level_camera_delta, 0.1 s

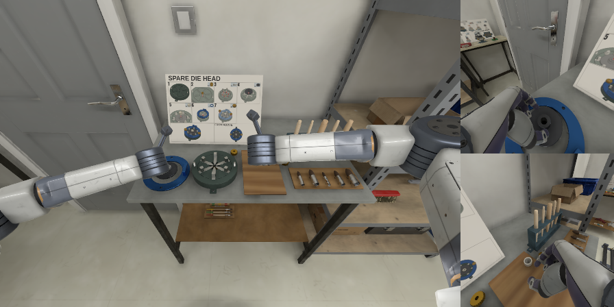R 132 433 464, -19 82 54, 94 0 34, 12, tips 16 28 124, 15 66 125, 6 43 74, -10 41 66, -21 39 60. L -261 489 457, 17 86 47, 94 0 -35, 28, tips 15 -17 124, 15 -77 126, 6 -44 74, -10 -40 66, -21 -40 59. Base. Head 0 43. Camera 1382, 0 68 73, 100 0 0

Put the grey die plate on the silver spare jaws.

R500500500500500500501t500500500i500501500m500500500r500500499l500500500 L502504504500500500500t500500500i500500500m500500499r500500499l500500500 B500500500 E499500
